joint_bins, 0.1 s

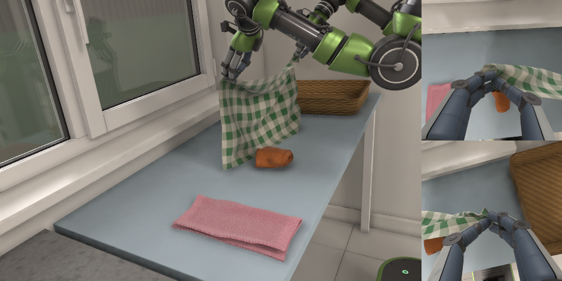R joints 5 0 127 39 -92 97, 543 -190 1062, 51 -5 -86, -15 -99 -3, 0, tips 0 -10 145, 12 1 147, -12 1 145. L joints 9 13 111 48 -103 80, 607 209 1062, 51 -6 -86, -16 -99 -3, 0, tips 0 11 144, 12 -2 146, -12 0 146. Torso joints 709. Base. Camera 143 1025 1231, 53 -77 -35, -84 -53 -12

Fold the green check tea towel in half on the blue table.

128 137 114 127 129 128 0 128 128 128 128 128 128 128 128 128 126 137 111 126 131 127 0 128 128 128 128 128 128 128 128 128 128 128 128 128
